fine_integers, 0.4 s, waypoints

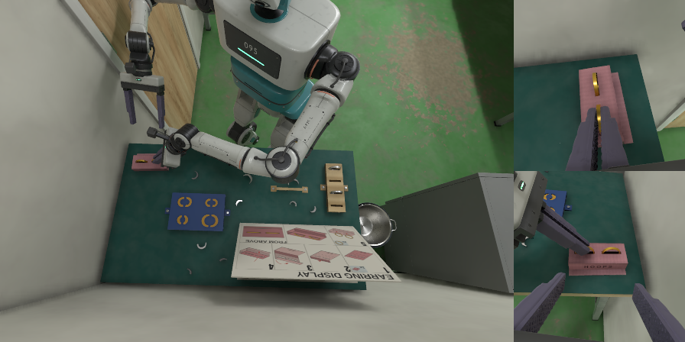R 470 -230 116, 60 34 -72, 50 -87 0, 96. L 549 -135 51, 41 -50 -76, -77 -64 0, 6. Base. Camera 560 337 892, -24 -17 -96, -62 78 2
47013,-22986,11607,-26561,-7048,-10739,9604,54911,-13524,5089,24463,-11516,8953,570,0,0,0

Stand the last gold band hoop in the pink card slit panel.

47035,-22987,11639,-26558,-7048,-10740,9604,54887,-13527,4854,24456,-11504,8968,2770,-1,2,3
